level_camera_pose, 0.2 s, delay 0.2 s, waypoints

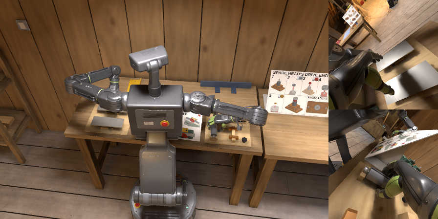R 278 1475 1240, -34 94 5, -93 -35 15, 54, tips 15 13 124, 21 81 126, 4 81 125, -12 82 122, -27 84 110. L -389 1366 1394, 0 100 1, 15 -1 99, 96, tips 15 13 123, 21 -106 124, 4 -106 125, -13 -107 122, -28 -104 102. Base. Camera 1501, -2 72 70, 100 3 0
R569869560466594505407465515054t500500500i500500500m500500500r500500500l500500500 L403841598500600501515499599096t500500500i500500500m500500500r500500500l500500500 B500500500

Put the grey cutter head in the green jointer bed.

R568869560465594506407465513054t500499500 L403841598500600501514499599096
